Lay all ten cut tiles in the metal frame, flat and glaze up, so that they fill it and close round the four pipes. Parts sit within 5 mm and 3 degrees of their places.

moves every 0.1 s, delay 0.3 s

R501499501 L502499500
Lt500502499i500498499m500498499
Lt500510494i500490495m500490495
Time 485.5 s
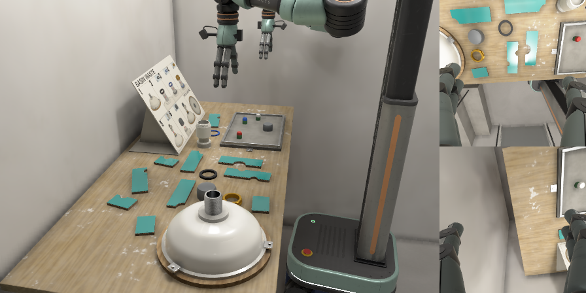C526 R553601696500600500468500405126t500425646i512574647m488574647e625568672 L506582532500600500532500595126t500575645i512426647m488426647e574532492

R502500500 Lt500519488i500480489m500480489
Lt500523483i500476484m500476484
Lt500518485i500481486m500481486
L501498501
hold
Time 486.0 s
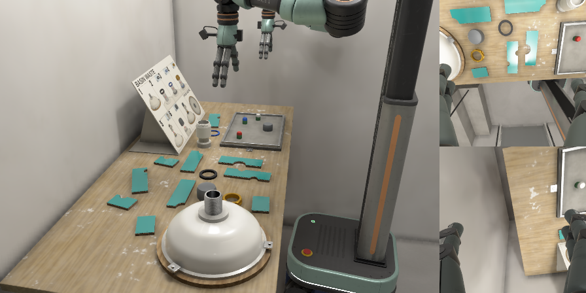C526 R553601696500600500468500405126t500425646i512574647m488574647e625568672 L506582532500600500532500595126t500592635i512409637m488409637e574532492

hold
hold
B499502497
B496508490
L502499500 B492516480
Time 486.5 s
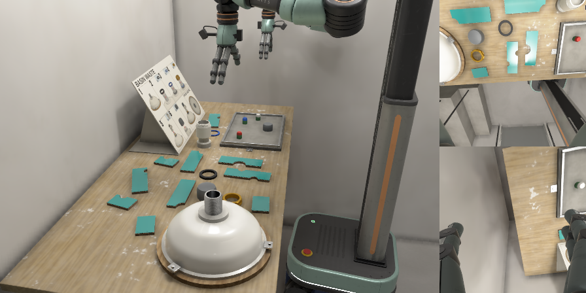C526 R553601696500600500468500405126t500425646i512574647m488574647e625568672 L506582532500600500532500595126t500602626i512400630m488400630e574532492

B487524470
B483532460
B480540451
B478546443
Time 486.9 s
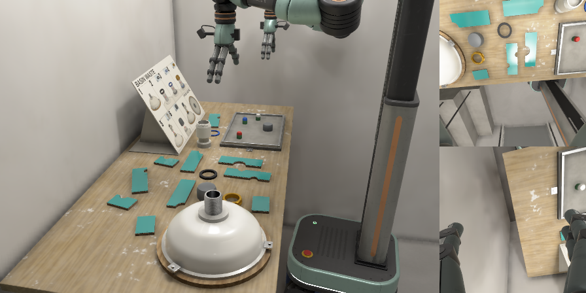C526 R559602694500600500463500407126t500425646i512574647m488574647e629568666 L503582534500600500536500593126t500602626i512400630m488400630e569532489

B475551436
B472557428
B472560426
B470565420
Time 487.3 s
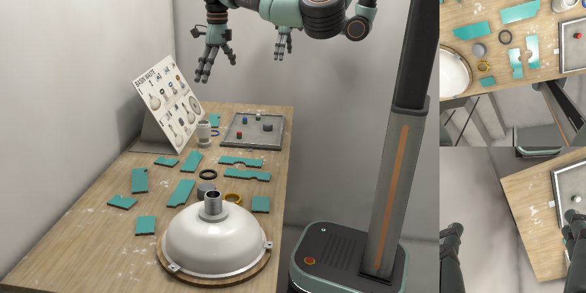C526 R574601686500600500451500413126t500425646i512574647m488574647e638568653 L497582535500600500549500587126t500602626i512400630m488400630e559532483

B469567417
B469568416
B469568416
B470566419
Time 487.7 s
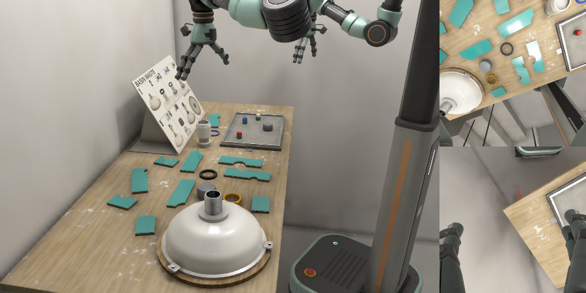C526 R598601668500600500431500427126t500425646i512574647m488574647e652568616 L486582540500600500569500573126t500602626i512400630m488400630e531532474

B471562422
B472560426
B474554433
B477549439
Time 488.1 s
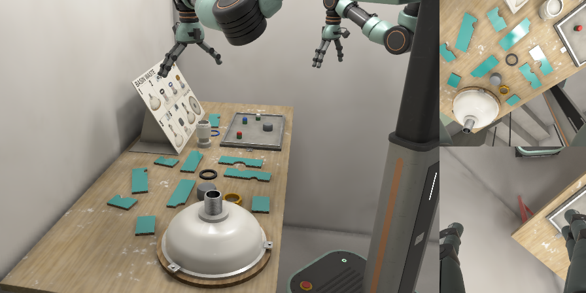C526 R613601647500600500418500443126t500425646i512574647m488574647e656568590 L478582545500600500582500557126t500602626i512400630m488400630e511533473

B479543445
B482536454
B485529463
B489520474
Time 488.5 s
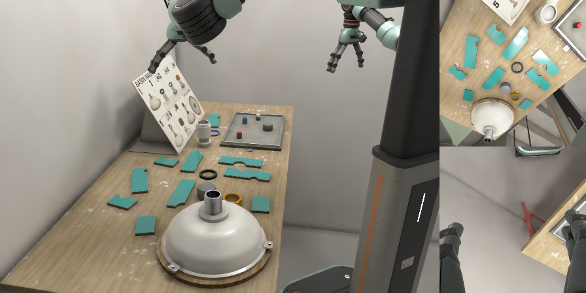C526 R624601627500600500408500460126t500425646i512574647m488574647e655568561 L471582552500600500592500540126t500602626i512400630m488400630e489533475

B493513483
hold
hold
hold
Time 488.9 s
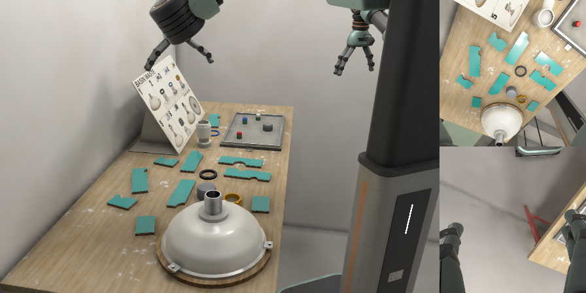C526 R628601615500600500405500469126t500425646i512574647m488574647e652568544 L468582557500600500595500531126t500602626i512400630m488400630e477533479

hold
hold
hold
hold
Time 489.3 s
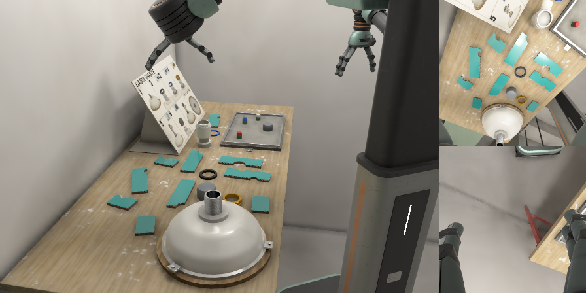C526 R628601616500600500405500470126t500425646i512574647m488574647e652568544 L469582558500600500595500530126t500602626i512400630m488400630e477533479

hold
hold
hold
R502502499 L502501499
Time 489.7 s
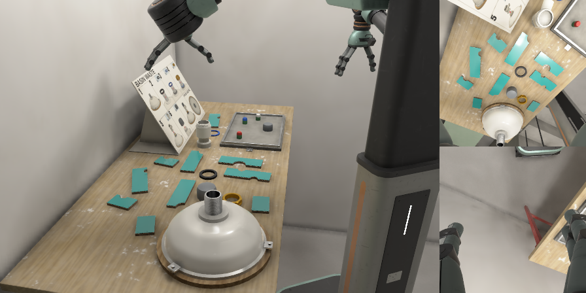C526 R628601615500600500405500470126t500425646i512574647m488574647e651568544 L468582557500600500595500530126t500602626i512400630m488400630e476532479

R501509499e500509500 L501508498e501510501
R501518499e500518500 L501517498e501520501
R501523499e500523501 L501523499e501526501
R501523500e500523500 L501523500e502526501
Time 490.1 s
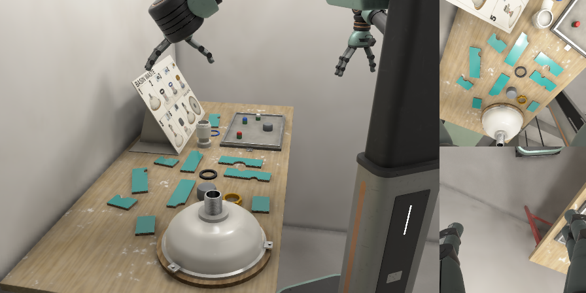C526 R628602615500600500405500470126t500425646i512574647m488574647e651568544 L469583557500600500595500530126t500602626i512400630m488400630e476532479

R501520500e499522501 L501519500e500522501
R501512499e499517502 L501512499e498515501
R501503499
hold
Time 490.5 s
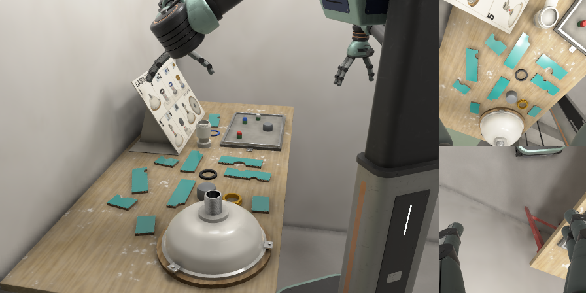C526 R628613615500600500405500470126t500425646i512574647m488574647e651579543 L468594557500600500595500530126t500602626i512400630m488400630e477544479

hold
L502499499
hold
L495503495500501500500t500492507i500509505m500509505
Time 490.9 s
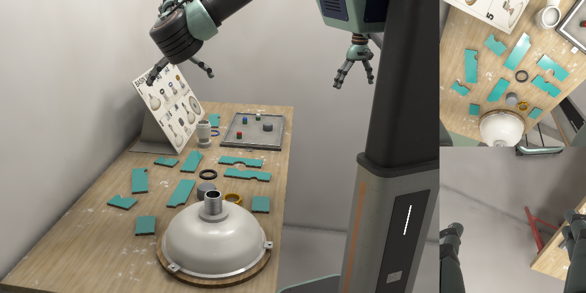C526 R628613615500600500405500470126t500425646i512574647m488574647e651581544 L468595557500600500595500530126t500602626i512400630m488400630e476545479

L482511485500505500500t500488510i500513508m500513508
L468519474500508500500t500488510i500513508m500513508
L458525467500511500500t500488509i500512508m500512508
L454527465501513500500t500489508i500512508m500512508
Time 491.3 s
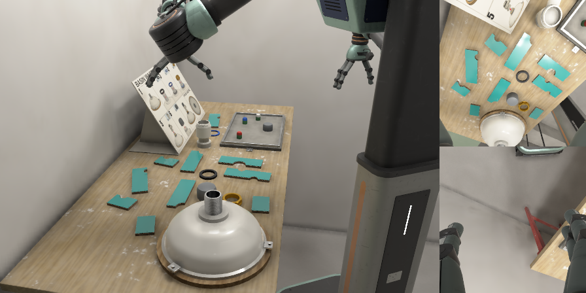C526 R628614615500600500405500470126t500425646i512574647m488574647e651581544 L467596556500600500596500529126t500598629i512404633m488404633e476544478

L452529464501514500500t500489507i500511507m500511507
L452529464500515501500t500489506i500511505m500511505
L453529463500515501500t500490504i500511503m500511503
L457530460500515501500t500492503i500510502m500510502
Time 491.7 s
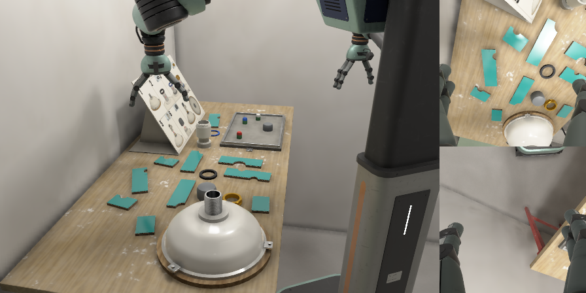C526 R628614615500600500405500470126t500425646i512574647m488574647e651581544 L447608541501600500599499511126t500582641i512421643m488421643e469523470

L465532455500516500500t500494501i500514501m500514501
L477535450500516500500t500495500i500513500m500513500
L491535447500515501500t500494500i500511500m500511500
L500536443500515501500t500490500i500510500m500510500
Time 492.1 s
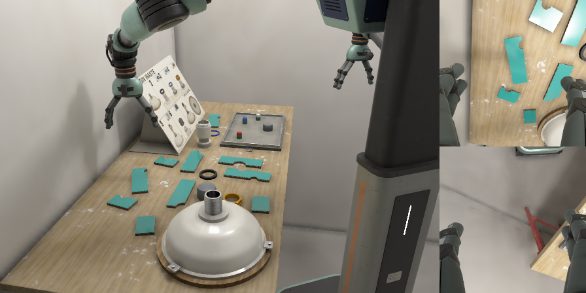C526 R628614615500600500405500470126t500425646i512574647m488574647e651581544 L428622525501600500599499489120t500571646i512434647m488434647e471528468

L506535443500515501500t500490500i500505500m500505500
L508534447500513501500t500491500i500504500m500504500
L508532456500509500500t500491500
L506526470500506500500t500498500i500505500m500505500
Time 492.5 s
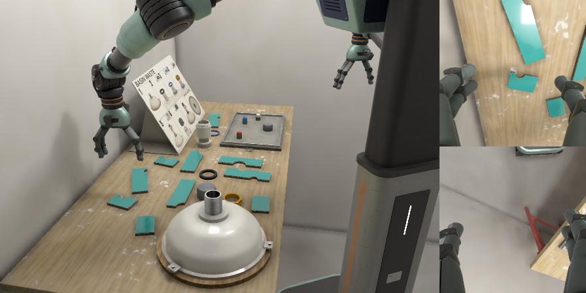C526 R628614615500600500405500470126t500425646i512574647m488574647e651581544 L426635505501600500596500471099t500563646i512447647m488447647e473528463

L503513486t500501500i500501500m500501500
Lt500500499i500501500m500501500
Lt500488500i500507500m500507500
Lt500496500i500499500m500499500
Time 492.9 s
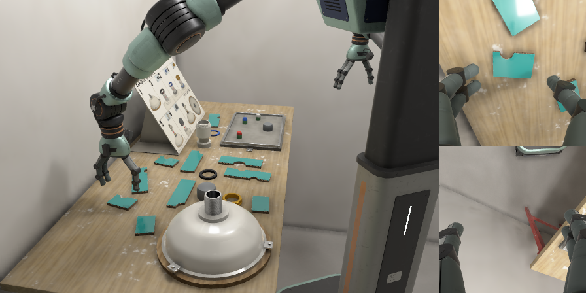C526 R628614615500600500405500470126t500425646i512574647m488574647e651581544 L428648489500600500591500459088t500555646i512450647m488450647e478535458

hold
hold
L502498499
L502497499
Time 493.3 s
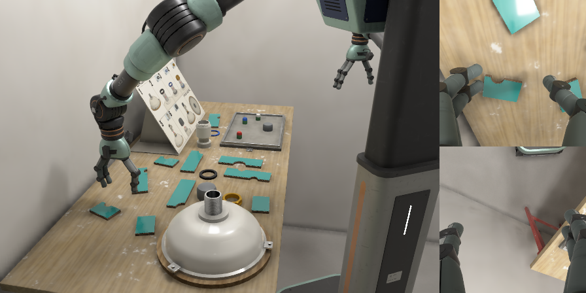C526 R628614615500600500405500470126t500425646i512574647m488574647e651581544 L428648489500600500591500459082t500550646i512451647m488451647e479536458

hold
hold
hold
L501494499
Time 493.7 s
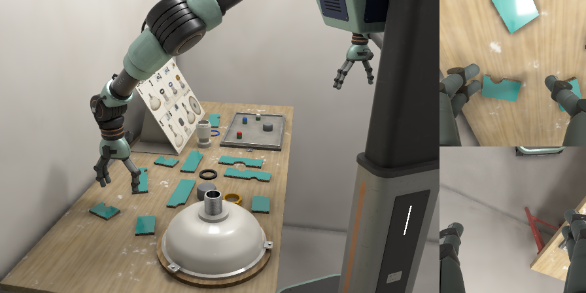C526 R628614615500600500405500470126t500425646i512574647m488574647e651581544 L429647489500600500591500459085t500551646i512450647m488450647e478535458

L501491499
L501492499
hold
hold
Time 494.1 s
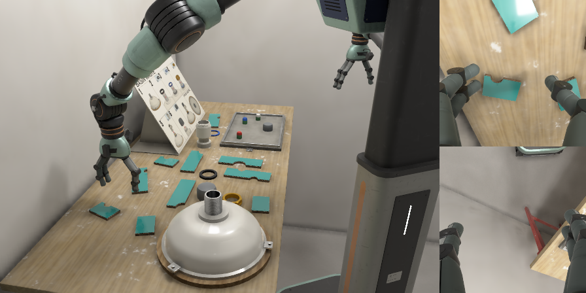C526 R628614615500600500405500470126t500425646i512574647m488574647e651581544 L428646489500600500591500459085t500551646i512450647m488450647e477532458

hold
B497497500
B489487501
B479475502
B470464502
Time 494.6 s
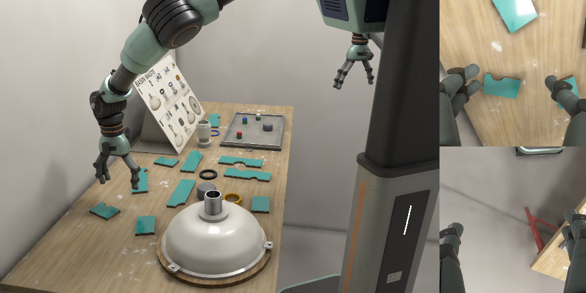C526 R628614615500600500405500470126t500425646i512574647m488574647e651581544 L428645489500600500591500459085t500551646i512450647m488450647e477531458

B466460502
B468462502
L501498500 B475471502
L496502502500500500500 B487485501
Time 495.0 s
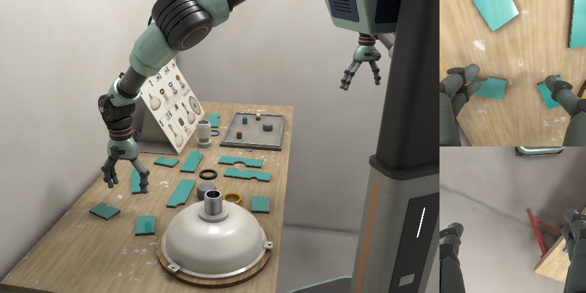C526 R637614612501600500405501469126t500425646i512574647m488574647e662581540 L438646485501600500591499460085t500551646i512450647m488450647e487530453

hold
hold
hold
hold
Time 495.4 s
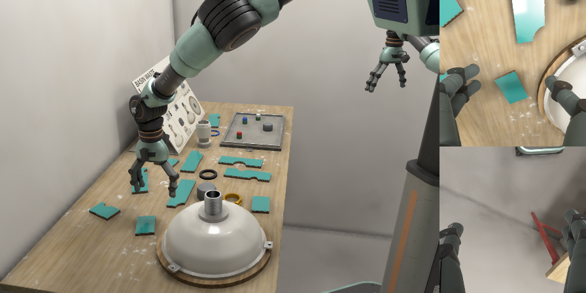C526 R655613604499600500405499469126t500425646i512574647m488574647e676581534 L456643476499600501592501460085t500551646i512450647m488450647e503531446

hold
hold
hold
hold
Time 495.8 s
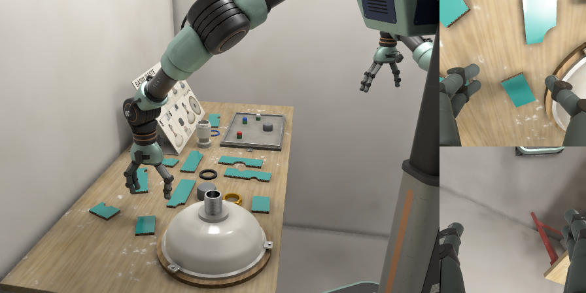C526 R650614606501600500405500469126t500425646i512574647m488574647e675581534 L452646478500600500592500460085t500551646i512450647m488450647e502531446

hold
hold
L516498506
L533497513
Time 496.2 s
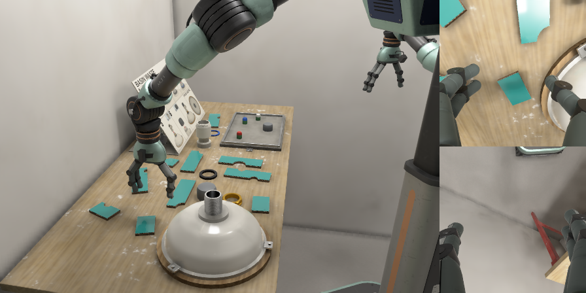C526 R652614605500600500405500469126t500425646i512574647m488574647e676581534 L454645477500600500592500460085t500551646i512450647m488450647e502531446

L547498519500503500500
L552499521500508500500
L555499522500517500500
L553499520500525500500
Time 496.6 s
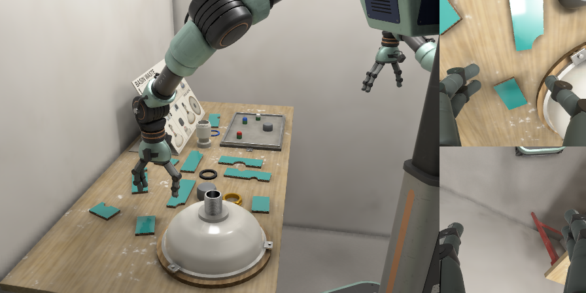C526 R652614605500600500405500469126t500425646i512574647m488574647e676581534 L459645480500600500592500460085t500551646i512450647m488450647e501528445

L551499514500530499500
L549499508500531499500
L548498502500532500500
L548499499500532500500
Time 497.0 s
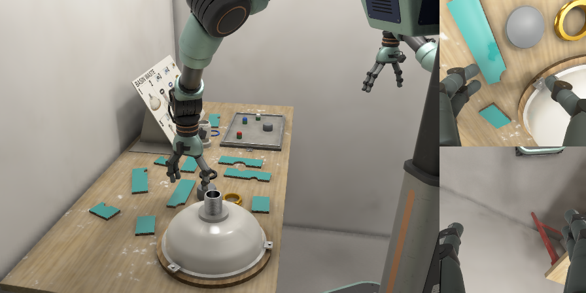C526 R652614605500600500405500469126t500425646i512574647m488574647e676581534 L483645490499600500577500437085t500551646i512450647m488450647e501524443

L547499494500531500500
L546499491500530499500
L547500489500530499500
L549502489500530500500
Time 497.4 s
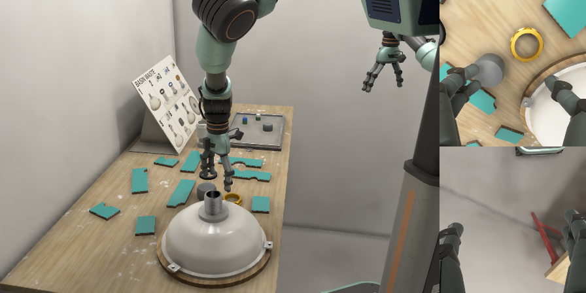C526 R652614605500600500405500469126t500425646i512574647m488574647e676581534 L500645491499600500546500411085t500551646i512450647m488450647e504526439

L545507489500526500500
L536511491500519500500
L521508495500510500500
L508503498
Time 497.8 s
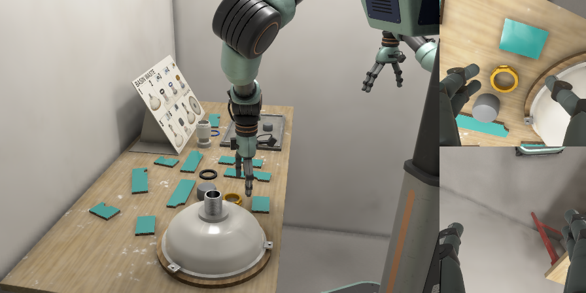C526 R652614605500600500405500469126t500425646i512574647m488574647e676581534 L519646487500600500505500400085t500551646i512450647m488450647e515532429

hold
hold
hold
hold
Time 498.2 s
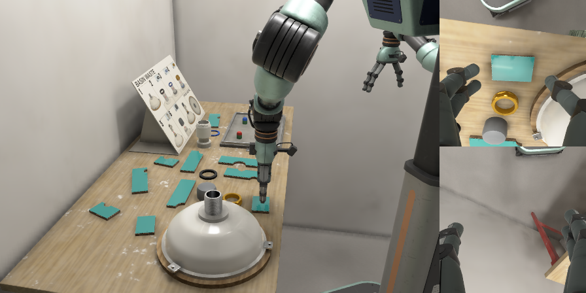C526 R652614605500600500405500469126t500425646i512574647m488574647e676581534 L529649485499600500487500401085t500551646i512450647m488450647e529540423

L501500500
hold
hold
hold
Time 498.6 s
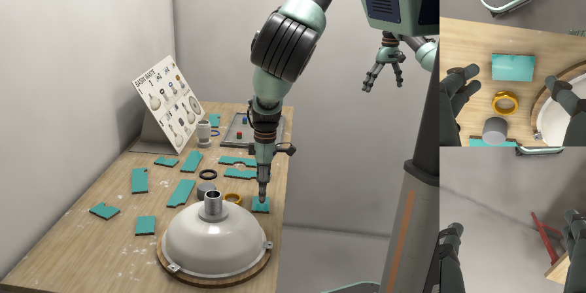C526 R652614605500600500405500469126t500425646i512574647m488574647e676581534 L529649485500600500487500401085t500551646i512450647m488450647e529540423

L501513499
L501526498
L502529498
L502523499
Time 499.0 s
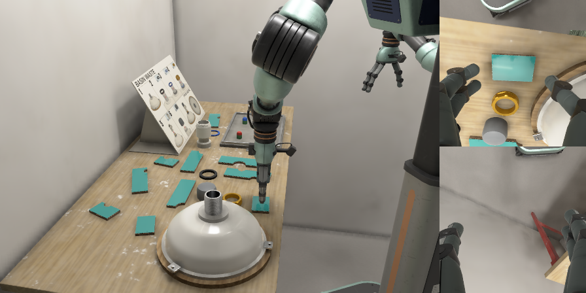C526 R652614605500600500405500469126t500425646i512574647m488574647e676581534 L529649485500600500487500401085t500551646i512450647m488450647e529541423

L501513499500500500500
hold
hold
Lt500497500i500504500m500504500
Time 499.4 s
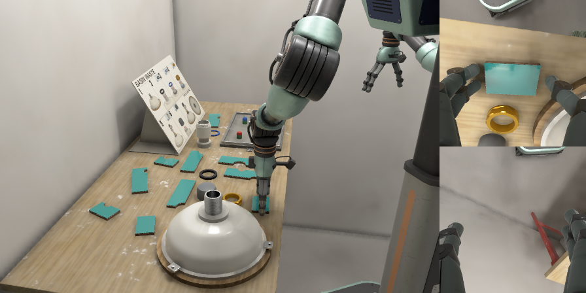C526 R652614605500600500405500469126t500425646i512574647m488574647e676581534 L529660485500600500487500401085t500551646i512450647m488450647e540550424

Lt500496500i500505500m500505500
hold
Lt500496500i500506500m500506500
Lt500496500
Li500506500m500506500
Lt500501500i500506500m500506500
hold
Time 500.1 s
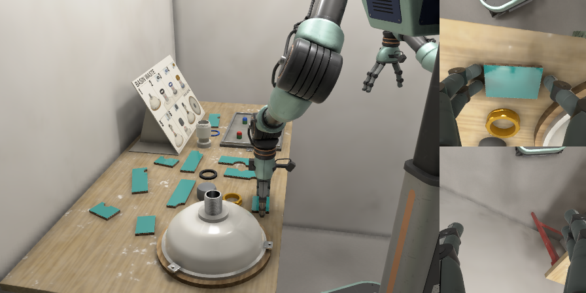C526 R652614605500600500405500469126t500425646i512574647m488574647e676581534 L529661485500600501487501401078t500549645i512454646m488454646e540551425

Li500506501m500506501
L500501498
Li500505500m500505500
Li500505500m500505500
Li500505500m500505500
Li500505500m500505500
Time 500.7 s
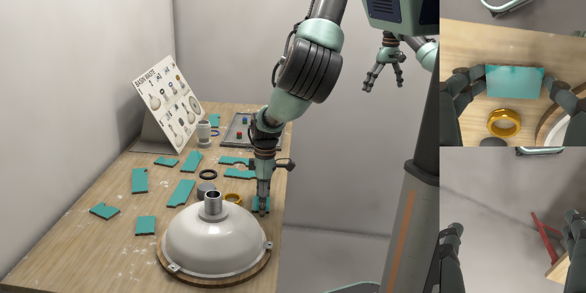C526 R652614605500600500405500469126t500425646i512574647m488574647e676581534 L529660485500600501487501401075t500550645i512458647m488458647e540551425

hold
Li500505500m500505500
Li500505500m500505500
hold
Li500505500m500505500
Lt500495500i500502500m500502500
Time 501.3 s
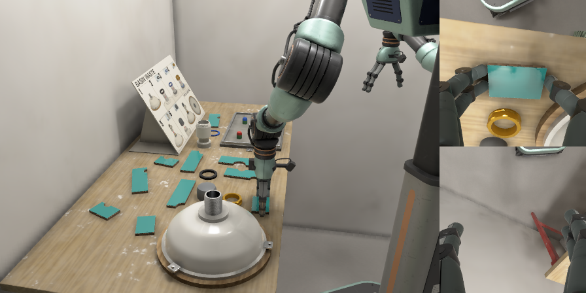C526 R652614605500600500405500469126t500425646i512574647m488574647e676581534 L529660485500600501487501401072t500550645i512461646m488461646e540551425

Lt500489500i500506500m500506500
Lt500484499i500510499m500510499
L500499497t500485499i500512499m500512499
L500484498t500486499i500513498m500513498
L500467501
L502456515498501500500
L504459531
L505472548498501500500
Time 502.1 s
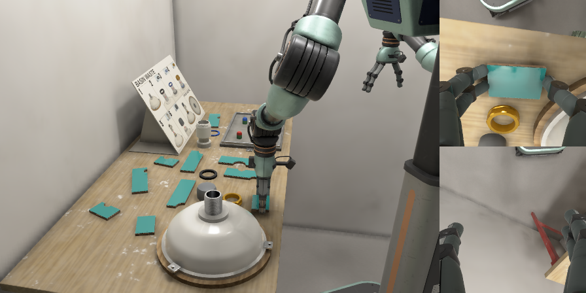C526 R652614605500600500405500469126t500425646i512574647m488574647e676581534 L529654485500600500487500401068t500547645i512462646m488462646e535546423

L505489556498501501500
L507497562
L507499562498501500500
L506500562498502500500
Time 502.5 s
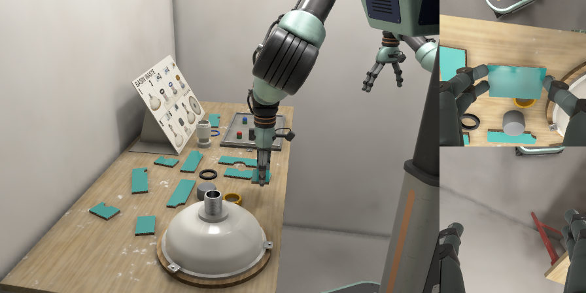C526 R652614605500600500405500469126t500425646i512574647m488574647e676581534 L530643499500600498486498401068t500547645i512462646m488462646e530547427

L506500562
L506500563499501501500
L506499561498501501500
L506499562498502501500
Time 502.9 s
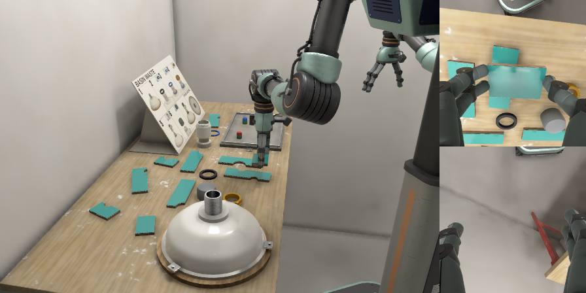C526 R652614605500600500405500469126t500425646i512574647m488574647e676581534 L532643525500600495484495401068t500547645i512462646m488462646e548572447

L505499562
L505499562499501500500
L505499561499501500500
L505500561499501501500
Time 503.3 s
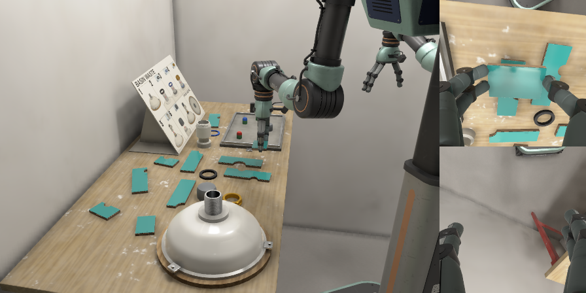C526 R652614605500600500405500469126t500425646i512574647m488574647e676581534 L535643554499600492482492402068t500547645i512462646m488462646e560582483

L505502559499501501500
L505510547
L504517534500501500500
L502514516
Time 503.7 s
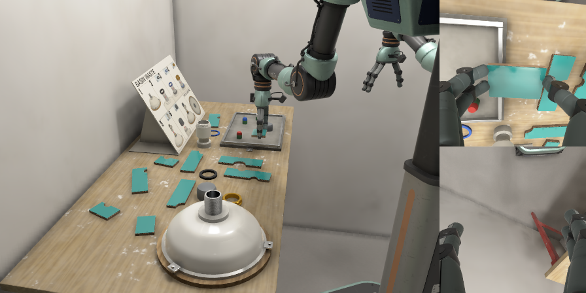C526 R652614605500600500405500469126t500425646i512574647m488574647e676581534 L537644580498599490481490402068t500547645i512462646m488462646e561577510

L500505504
hold
hold
hold
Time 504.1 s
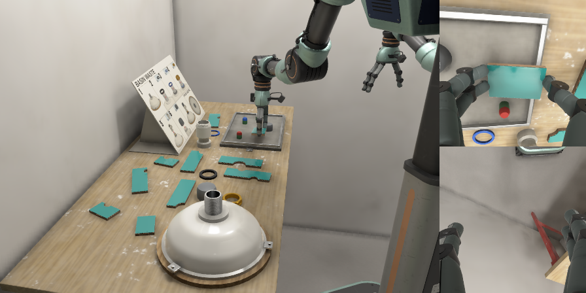C526 R652614605500600500405500469126t500425646i512574647m488574647e676581534 L537649590498599489480489403068t500547645i512462646m488462646e560572521

hold
L500500502501499499500
L499501503
L499503502
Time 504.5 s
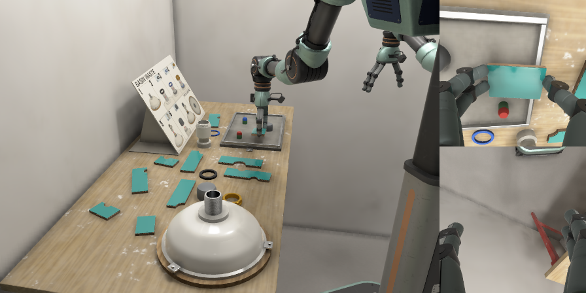C526 R652614605500600500405500469126t500425646i512574647m488574647e676581534 L537649589498599490480489403068t500547645i512462646m488462646e560572521

L500506500
L500507499
L500507499
L500507499
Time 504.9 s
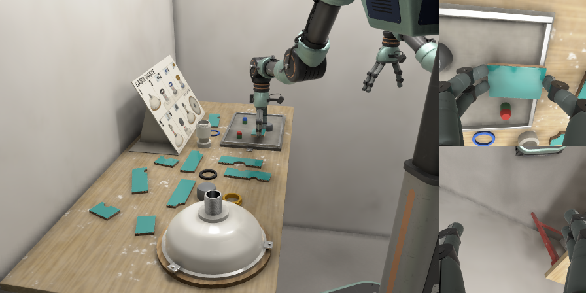C526 R652614605500600500405500469126t500425646i512574647m488574647e676581534 L537651590499600490480490402068t500547645i512462646m488462646e559571522

L501507499
L501507499
L500505499
L500502499
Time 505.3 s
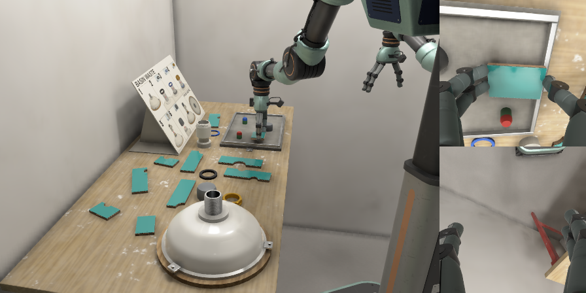C526 R652614605500600500405500469126t500425646i512574647m488574647e676581534 L537654590499600490480490402068t500547645i512462646m488462646e559571523

L500500499
hold
L501499499500500499500
hold
